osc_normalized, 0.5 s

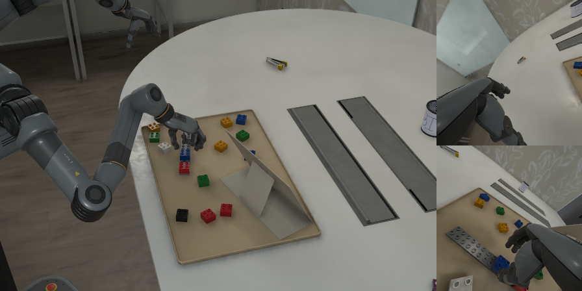R 468 -417 1118, 0 0 -100, 73 -69 1, 45, tips 17 16 123, 26 78 125, 6 78 125, -13 41 61. L 600 -83 1313, 0 0 -100, -100 0 0, 96, tips 17 13 122, 29 -106 123, 6 -107 125, -18 -107 121. Camera -498 -1458 2225, 57 54 -62, 68 -73 0

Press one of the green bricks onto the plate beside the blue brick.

[0.532, -0.167, 0.183, -0.001, 0.011, 0.509, 0.03, 0.000, 0.000, 0.000, -0.004, -0.007, 0.000, 0.000, -0.008, 0.000, 0.002, 0.001, 0.026, 0.000, 0.001, 0.000, 0.000, 0.000, 0.000, -1.00, 0.000, 0.000, 0.000, 0.000, 0.000, 0.000, 0.000, 0.000, 0.000, 0.000, 0.000, 0.000]
